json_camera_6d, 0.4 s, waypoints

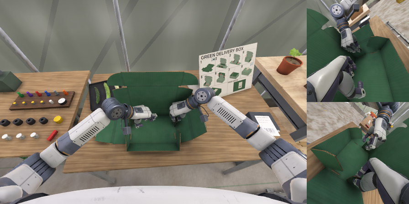R 120 100 718, 0 60 80, -100 0 0, 0, tips 16 38 124, 17 50 125, 6 45 63, -10 43 56, -22 42 51. L -36 111 678, 11 59 80, -91 39 -17, 24, tips 17 -20 108, 16 -74 107, 6 -44 74, -10 -40 66, -22 -39 60. Base. Head 0 53. Camera 1491, 0 -61 -79
{"right": {"position": [0.120, 0.100, 0.718], "rotation": [0.004, 0.800, -0.600, -1.000, 0.003, -0.004], "gripper": 0.000, "thumb": [0.016, 0.038, 0.124], "index": [0.017, 0.050, 0.125], "middle": [0.006, 0.045, 0.063], "ring": [-0.010, 0.043, 0.056], "little": [-0.022, 0.042, 0.051]}, "left": {"position": [-0.036, 0.111, 0.678], "rotation": [0.410, 0.708, -0.575, -0.906, 0.390, -0.166], "gripper": 0.024, "thumb": [0.017, -0.020, 0.108], "index": [0.016, -0.074, 0.107], "middle": [0.006, -0.044, 0.074], "ring": [-0.010, -0.040, 0.066], "little": [-0.022, -0.039, 0.060]}, "base": [0.000, 0.000, 0.000], "head": [-0.001, 0.918]}

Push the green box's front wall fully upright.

{"right": {"position": [0.120, 0.102, 0.721], "rotation": [0.004, 0.796, -0.605, -1.000, 0.004, -0.002], "gripper": 0.000, "thumb": [0.021, 0.069, 0.108], "index": [0.024, 0.019, 0.107], "middle": [0.006, 0.045, 0.063], "ring": [-0.010, 0.043, 0.056], "little": [-0.022, 0.042, 0.050]}, "left": {"position": [-0.042, 0.098, 0.654], "rotation": [0.248, 0.727, -0.640, -0.950, 0.312, -0.013], "gripper": 0.025, "thumb": [0.016, -0.019, 0.106], "index": [0.016, -0.075, 0.108], "middle": [0.006, -0.044, 0.074], "ring": [-0.010, -0.040, 0.066], "little": [-0.021, -0.039, 0.060]}, "base": [0.000, 0.000, 0.000], "head": [0.000, 0.918]}
